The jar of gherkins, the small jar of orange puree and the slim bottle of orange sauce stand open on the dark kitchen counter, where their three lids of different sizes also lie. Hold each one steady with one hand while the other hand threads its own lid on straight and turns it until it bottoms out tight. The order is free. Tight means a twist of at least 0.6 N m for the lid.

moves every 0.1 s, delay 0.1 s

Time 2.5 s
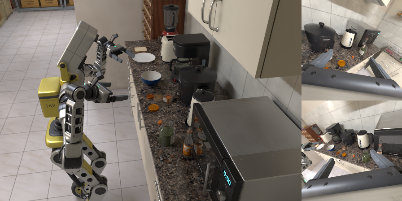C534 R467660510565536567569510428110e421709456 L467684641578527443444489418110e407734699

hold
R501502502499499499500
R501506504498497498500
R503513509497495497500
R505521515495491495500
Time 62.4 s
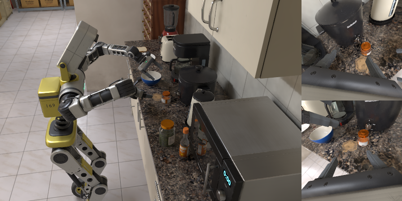C534 R495738628558554561572500431088e472671534 L514720660575564481447539425090e411696706

done
